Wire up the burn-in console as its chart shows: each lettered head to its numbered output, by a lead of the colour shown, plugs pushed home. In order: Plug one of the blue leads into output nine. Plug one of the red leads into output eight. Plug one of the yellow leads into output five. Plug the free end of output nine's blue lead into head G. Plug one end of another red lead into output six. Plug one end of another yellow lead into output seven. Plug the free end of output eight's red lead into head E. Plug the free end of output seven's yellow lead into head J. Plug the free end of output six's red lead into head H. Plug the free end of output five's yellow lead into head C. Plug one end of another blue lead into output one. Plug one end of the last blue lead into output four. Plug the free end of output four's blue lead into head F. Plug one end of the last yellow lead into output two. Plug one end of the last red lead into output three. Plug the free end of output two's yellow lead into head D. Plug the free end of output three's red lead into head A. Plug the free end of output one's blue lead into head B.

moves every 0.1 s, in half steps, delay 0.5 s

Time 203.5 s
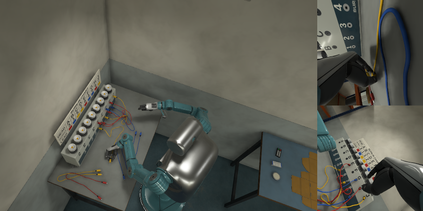C556 R517870482431571517428437472013t515527624i516566626m506544574e637867481 L466928397493564424600500490001t515466624i516443625m506456573e514879363

L498444507501530502500
L497446510500544500500m500500497
L491450515500552500500
L487454520497554500500t504474489m500500497
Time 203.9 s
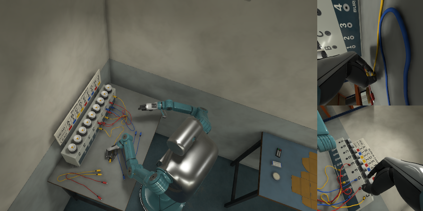C556 R517870482431571517428437472013t515527624i516566626m506544574e637867481 L465925397491564424599500489000t515464624i516443625m506456569e514880362

L484458522498554501500
L481460525500554500500
L480462523500554500500t505474489m500499498e461484449
L478462524500554500500
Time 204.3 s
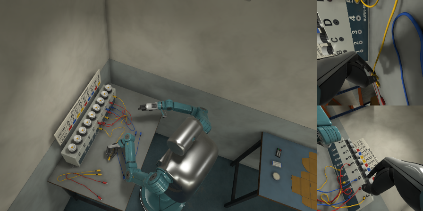C556 R517870482431570517428437472013t515527624i516566626m506544574e637867481 L463914399470565430592501462000t515465624i517443625m506456566e510882352

L477462526500554500500
L477464526499556498500
L476464524499556498500
L473464524502554499500
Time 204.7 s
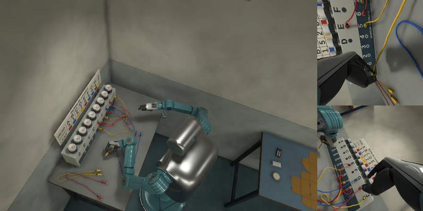C556 R517870482431570517428437472013t515527624i516566626m506544574e637867481 L460906404448564444574500432000t515465624i517443625m506456564e503880341

L468468524502554499500
L464474525502556499500
L458486525499556498500
L453498521499552498500
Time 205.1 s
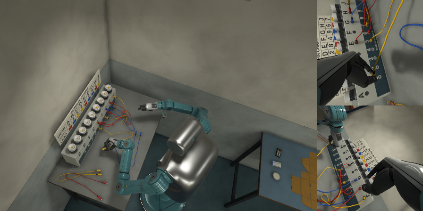C556 R517870482431570517428437472013t515527624i516566626m506544574e637867481 L454899410430564468541499409000t515465624i517443625m506455563e495875331

L451508515502548499500
L451510512503538498500
L456508509502522499500
L466506508500510500500
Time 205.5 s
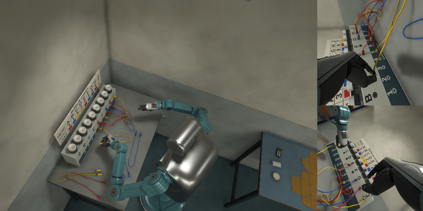C556 R517870482431570517428437472013t515527624i516566626m506544574e637867481 L447892418423564501497499400000t515465624i517443625m506455563e487866322

L479506506
L490504503
hold
hold
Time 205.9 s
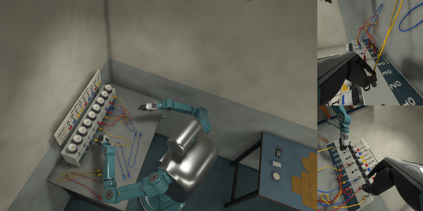C556 R517870482431571517428437472013t515527624i516566626m506544574e637867481 L438894421427564521472500404000t515465624i517443625m506455563e481857319

hold
hold
L496500501500502497500t505471487i505528485
L492498503499506496500t506469485i506530483
